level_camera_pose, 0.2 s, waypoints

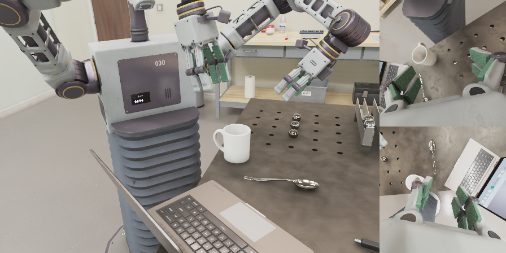R 39 205 703, 24 96 -15, -67 5 -74, 56. L 265 305 864, -60 78 18, 50 18 84, 112. Camera 1437, -2 42 91, 100 6 0
R510551426524596485433505426056 L566576466440578518550518584112

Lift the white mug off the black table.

R515555425530594483440505420049 L566582463431570516539518590112
